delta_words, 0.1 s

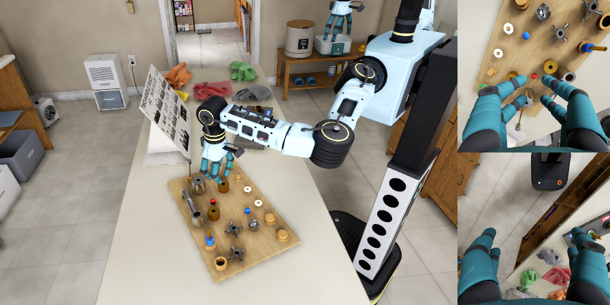R 451 398 1336, 0 100 0, -70 0 -71, 112, tips 19 -66 131, 19 66 131, -19 66 131, -19 -66 131. L -55 612 697, 1 100 1, -55 1 -84, 22, tips 19 19 131, 19 -18 131, -19 -19 131, -19 19 131. Base. Camera 767, -2 61 80, 100 4 0

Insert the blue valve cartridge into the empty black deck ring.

R right 0 L left 23 up 1 near 76 tipnear 1 open 1t500499500m500500500r500500500 B500500500
